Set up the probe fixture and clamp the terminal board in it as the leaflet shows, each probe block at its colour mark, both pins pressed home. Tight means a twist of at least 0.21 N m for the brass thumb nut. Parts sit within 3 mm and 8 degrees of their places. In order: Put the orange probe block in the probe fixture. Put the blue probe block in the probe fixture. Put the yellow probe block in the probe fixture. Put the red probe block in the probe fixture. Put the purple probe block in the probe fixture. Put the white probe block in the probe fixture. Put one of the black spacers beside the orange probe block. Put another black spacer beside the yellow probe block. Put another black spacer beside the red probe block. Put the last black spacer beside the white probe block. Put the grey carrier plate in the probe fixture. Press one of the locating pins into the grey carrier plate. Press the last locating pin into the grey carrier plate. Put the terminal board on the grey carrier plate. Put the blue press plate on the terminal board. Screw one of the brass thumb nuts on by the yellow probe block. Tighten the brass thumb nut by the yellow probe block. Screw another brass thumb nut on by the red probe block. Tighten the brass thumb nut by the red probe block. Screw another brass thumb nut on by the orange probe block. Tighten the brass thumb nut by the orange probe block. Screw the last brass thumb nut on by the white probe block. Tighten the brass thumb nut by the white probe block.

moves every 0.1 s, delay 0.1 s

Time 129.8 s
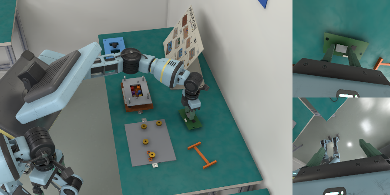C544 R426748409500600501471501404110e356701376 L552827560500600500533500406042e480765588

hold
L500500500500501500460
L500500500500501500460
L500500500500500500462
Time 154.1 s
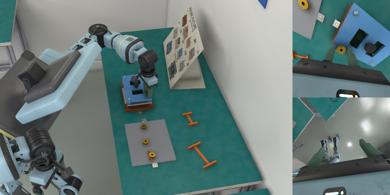C544 R426748409500600501471501404110e356701376 L501813584500600500445500584036e439760631

L500501500500445500500
L500500500500445500500
L500500500500445500500
L500500500500445500500
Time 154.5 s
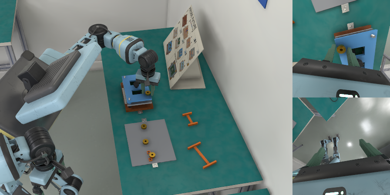C544 R426748409500600501471501404110e356701376 L501813584500600500401500516036e439760631

L500500500500445500500
L500500500500445500500
L500500500500445500500
L500500500500445500500
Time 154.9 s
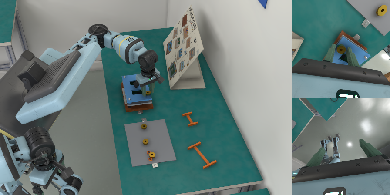C544 R426748409500600501471501404110e356701376 L501813584500600501421500439036e439760631

L500500500500445500500
L500500500499445500500
L501500500499444500500
L500500500500444500500
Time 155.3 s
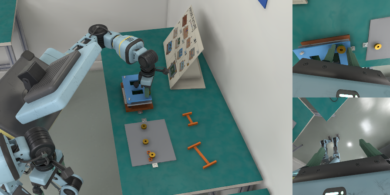C544 R426748409500600501471501404110e356701376 L501813584500600500491500400036e439761631

L500500499500445500500e501497500
L500500499500446500500
L500500500500445500500
L499501501500445500500
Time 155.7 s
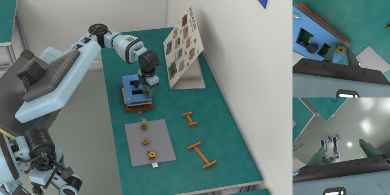C544 R426748409500600500471501404110e356700375 L501813584500600500567500426036e439760630

L500499501500445500500
L500499500500445500500
L500500499500447500500
L500500500500460500500
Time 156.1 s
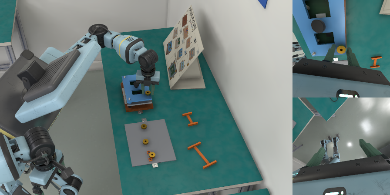C544 R426748409500600501471501404110e356700375 L501813584500600500600500499036e439760630

L500500500500475500500
L500500500500488500500
hold
hold
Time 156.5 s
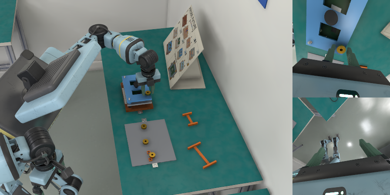C544 R426748409500600501471501404110e356700375 L501813584500600500595500531036e439760630

L500500500500500500464
hold
hold
hold
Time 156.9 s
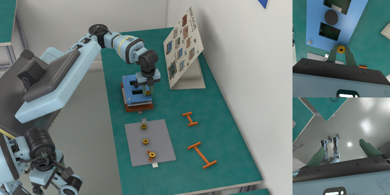C544 R426748409500600501471501404110e356700375 L501813584500600500595500531025e439760630

L500500500500504500500
L500500500500522500500
L500500500500541500500
L500500500500551500500
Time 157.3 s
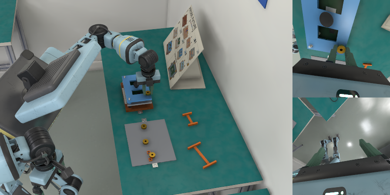C544 R426748409500600501471501404110e356700375 L501813584500600500600500510025e439760630

L500500500500552500500
L500500500500552500500
L500500500500553500500
L500500500500553500500
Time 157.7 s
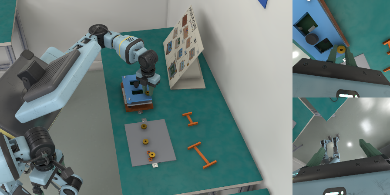C544 R426748409500600501471501404110e356700375 L501813584500600500578500437025e439761630

L500500500500552500500
L500500500500552500500
L500500500500553500500
L500499500500553500500
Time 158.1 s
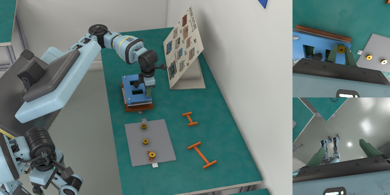C544 R426748409500600501471501404110e356700375 L501813584500600500510500401025e439761631

Re500501500 L500499500500552500500e500497500
L500499500500552500500
L500499500500554500500
L500499500500553500500
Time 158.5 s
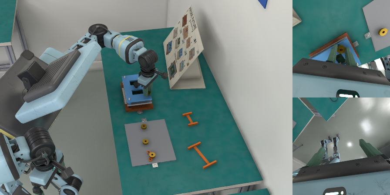C544 R426748409500600501471501404110e356701375 L501813584500600500437500422025e439760631

L500499500500552500500
L500499500500553500500
L500499500500553500500
L500499500500552500500
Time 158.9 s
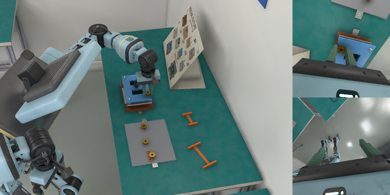C544 R426748409500600501471501404110e356700375 L501813584500600500401500490025e439760631

L500499500500552500500
L500499500500553500500
L500499500500553500500
L500499500500553500500
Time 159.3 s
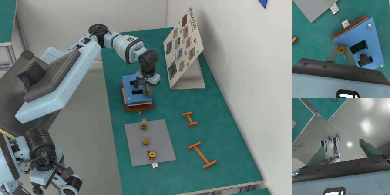C544 R426748409500600501471501404110e356700375 L501813584500600500422500563025e439760631

L500499500500552500500
L500499500500552500500
L500499500500553500500
L500499500500553500500
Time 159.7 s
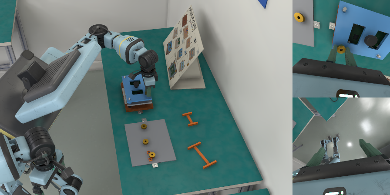C544 R426748409500600501471501404110e356700375 L501813584499600500489500599025e439761630

L500499500500549500500
L500499500500530499500
L500499500500511499500
L500499500500502500500
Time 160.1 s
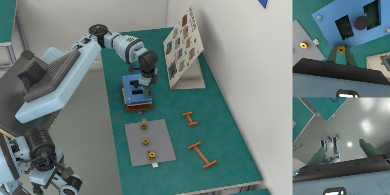C544 R426748409500600501471501404110e356700375 L501813584500600500544500590025e439761631

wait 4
L500498500
hold
hold
L500498501500500500511
hold
hold
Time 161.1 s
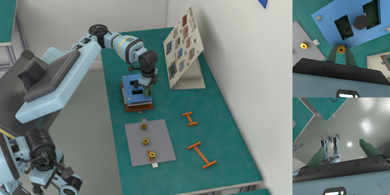C544 R426748409500600501471501404110e356700375 L501813584500600500545500589032e439761631

L500500499
L500500499500488500500
L500500500500466500500
L500500500500450500500
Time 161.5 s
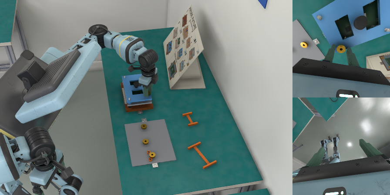C544 R426748409500600501471501404110e356700375 L501813584500600500539500592036e439761631

L500501500500445500500
L500501500500445500500
L500500500500445500500
L500500500500445500500
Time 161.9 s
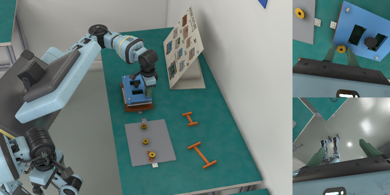C544 R426748409500600501471501404110e356700375 L501813584500600500463500593036e439761631

L500500500500445500500
L500500500500445500500
L500500500500445500500
L499500500500445500500
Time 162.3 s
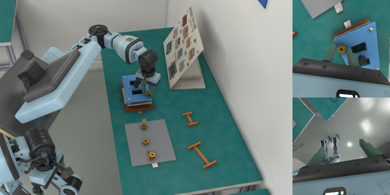C544 R426748409500600501471501404110e356700375 L501813584500600500407500536036e439761630

L499500500500445500500
L500500500499445500500
L500500500499445500500
L500500501500445500500
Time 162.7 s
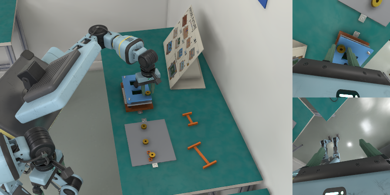C544 R426748409500600501471501404110e356700375 L501813584500600500410500456036e439761631

L500500500500445500500
L500500500500445500500
L500500500500445500500
L500500500500445500500
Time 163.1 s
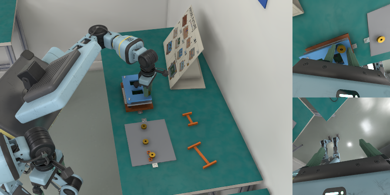C544 R426748409500600501471501404110e356700375 L501813584500600500471500404036e439761631

L500500500499445500500
L500500500499445500500e500497501
L500500500500445500500
L500499500500445500500
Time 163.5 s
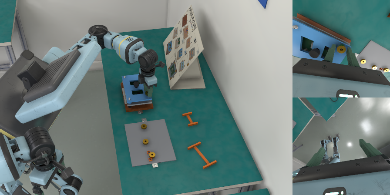C544 R426748409500600501471501404110e356700375 L501813584500600500551500414036e439761631

L500500500500445500500
L500500500500444500500
L500500500500445500500
L500500500500453500500
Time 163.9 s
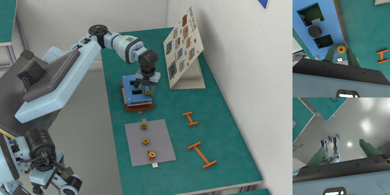C544 R426748409500600501471501404110e356700375 L501813584500600500598500479036e439761630

L500501500500467500500
L500501500500482500500
L500501500500493500500
hold
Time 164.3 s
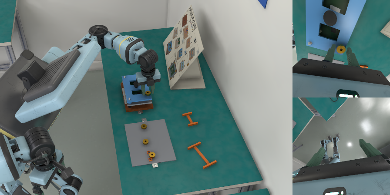C544 R426748409500600501471501404110e356700375 L501813584500600500595500531036e439762630

L500500500
L500500500500501500464
hold
hold
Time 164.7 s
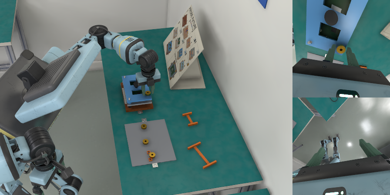C544 R426748409500600501471501404110e356700375 L501813584500600500595500532028e439762630

hold
L500500500500511500500
L500500500500532500500
L500500500500547500500
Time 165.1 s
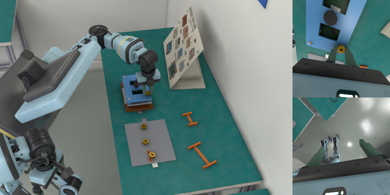C544 R426748409500600501471501404110e356700375 L501813584500600500597500525025e439762630

L500500500500552500500
L500500500500553500500
L500500500500553500500
L500500500500552500500
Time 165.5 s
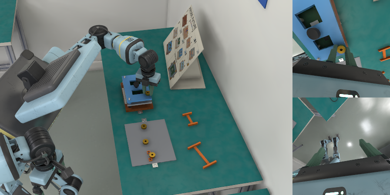C544 R426748409500600501471501404110e356700375 L501813584500600500588500453025e439762630

L500500500500552500500
L500500500500553500500e500497501
L500500500500553500500
L500500500500552500500
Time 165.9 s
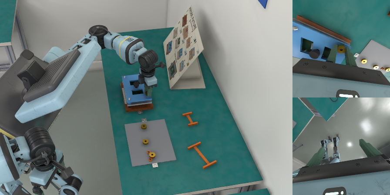C544 R426748409500600501471501404110e356700375 L501813584500600500530500404025e439761630

L500499500500552500500
L500499500500553500500
L500499501500553500500
L500499501500552500500
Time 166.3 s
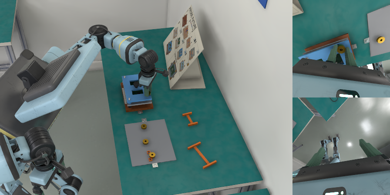C544 R426748409500600501471501404110e356700375 L501813584500600500453500412025e439761630

L500499501500552500500
L500499501500553500500
L500499501500553500500
L500499501500552500500
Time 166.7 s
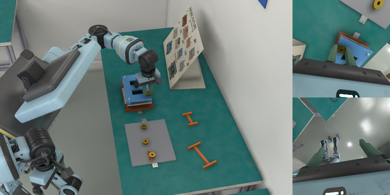C544 R426748409500600501471501404110e356700375 L501813584500600500404500471025e439761631

L500499501500552500500
L500499501500552500500
L500499501500553500500
L500499501500553500500
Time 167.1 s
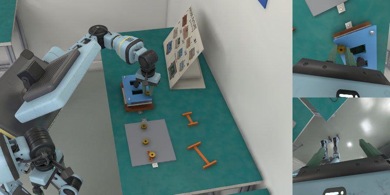C544 R426748409500600501471501404110e356700375 L501813584500600500411500546025e439762630

L501499501500552500500
L501499501500552499500e501497501
L501499501500553499500
L501499501500553499500
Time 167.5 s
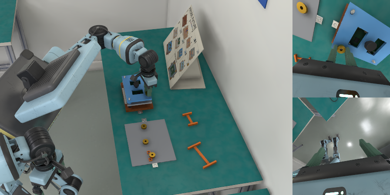C544 R426748409500600501471501404110e356700375 L501813584499600500470500595025e439761630

L501499501500552499500
L501499500500540500500
L501499500500520500500
hold
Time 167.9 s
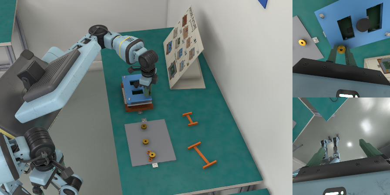C544 R426748409500600501471501404110e356700375 L501813584499600500540500591025e439761630

hold
L501499500500500499511
hold
L500499500
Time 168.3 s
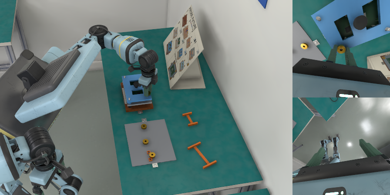C544 R426748409500600501471501404110e356700375 L501813584500600500545500589031e439761630

L500500500500499500500
L500500500500495500500
L500500500500477500500
L500500500500457500500
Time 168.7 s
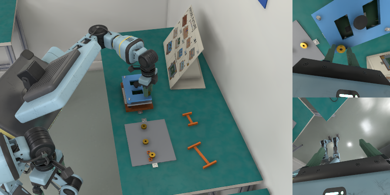C544 R426748409500600501471501404110e356700375 L501813584500600500543500590036e439761630

L500500500500447500500
L500500500500445500500
L499500500500445500500
L500500500500445500500
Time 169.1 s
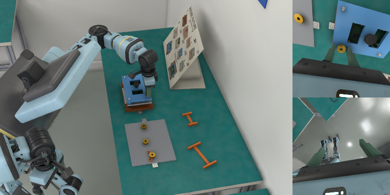C544 R426748409500600501471501404110e356700375 L501813584500600500473500596036e439761630

L500500500500445500500
L500500500500445500500
L500500500500445500500
L500500500500445500500
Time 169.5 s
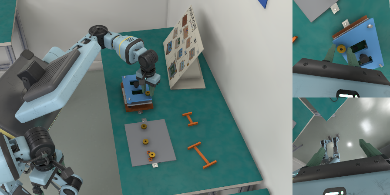C544 R426748409500600501471501404110e356700375 L501813584500600500411500545036e439762630

L500500500500445500500
L500500500500445500500
L500500500500445500500
L500500500500445500500
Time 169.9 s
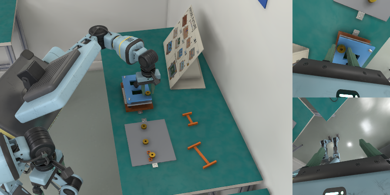C544 R426748409500600501471501404110e356700375 L501813584500600501406500465036e439762630

L500500500499445500500
L500500500499445500500
L500500500500445500500
L500500500500445500500
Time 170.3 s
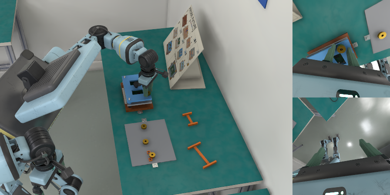C544 R426748409500600501471501404110e356700375 L501813584500600500462500408036e439762630

L500500500500445500500e501496501
L500500500500445500500
L500500500500445500500
L499501500500445500500
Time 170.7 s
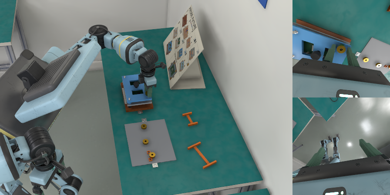C544 R426748409500600501471501404110e356700375 L501813584500600500542500409036e439761630

L500500500500445500500
L500500500500445500500
L500500500500444500500
L500500500500447500500
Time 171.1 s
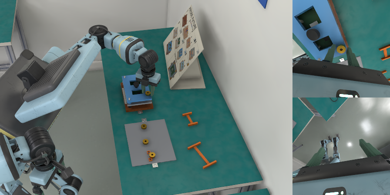C544 R426748409500600501471501404110e356700375 L501813584500600500595500469036e439762630

L500500500500460500500
L500501500500475500500
L500501500500488500500
hold
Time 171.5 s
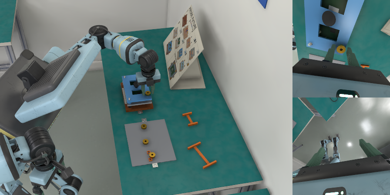C544 R426748409500600501471501404110e356700375 L501813584499600500596500529036e439762630

hold
L500500500500500500464
hold
hold
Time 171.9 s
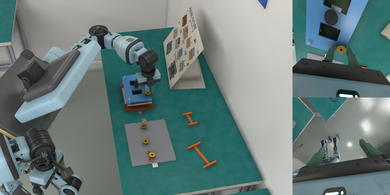C544 R426748409500600501471501404110e356700375 L501813584499600500595500532032e439762630

hold
L500500500500504499500
L500500500500523499500
L500500500500544500500
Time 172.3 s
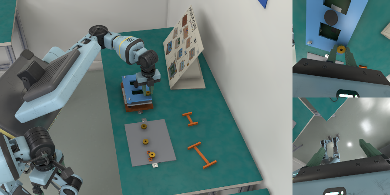C544 R426748409500600501471501404110e356700375 L501813584500600500595500530025e439762630

L500500500500554500500
L500500500500555500500
L500500500500555500500
L500500500500555500500
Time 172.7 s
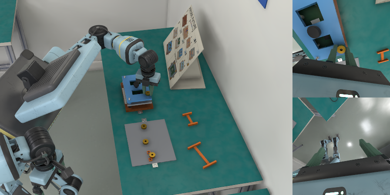C544 R426748409500600501471501404110e356700375 L501814584500600500591500459025e439762630

L500500500500555500500
L500499500500555500500
L500499500500555500500
L500499500500555500500
